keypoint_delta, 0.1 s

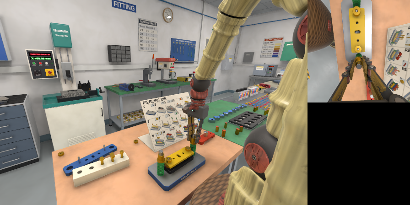R 207 373 614, -1 100 0, -61 0 79, 24. Base. Camera 496, 0 29 96, 100 -1 0

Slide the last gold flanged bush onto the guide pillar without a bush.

R500502500507501491494501509 B500500500
